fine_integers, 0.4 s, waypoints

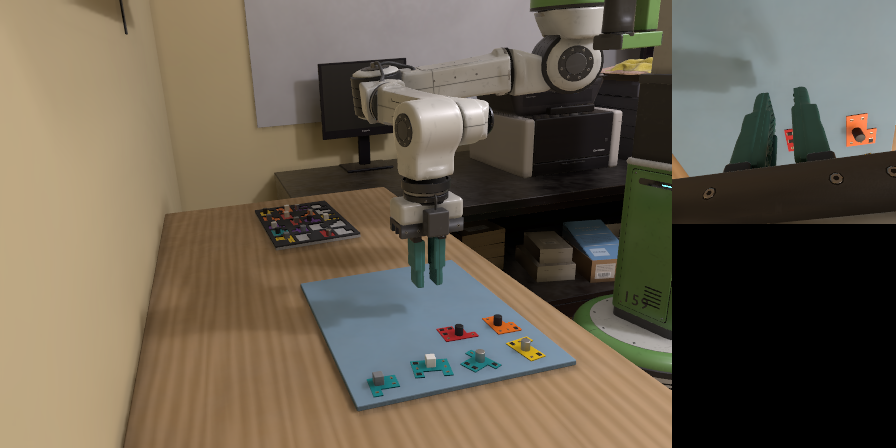R 787 175 65, 0 0 -100, -97 23 0, 19. Base. Camera 1226 793 404, -41 -86 -32, -89 45 -6
78739,17501,6520,19515,-24576,-18,1855,0,0,0

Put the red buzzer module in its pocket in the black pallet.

79531,25809,5133,19353,-24786,44,1855,4,-1,-1
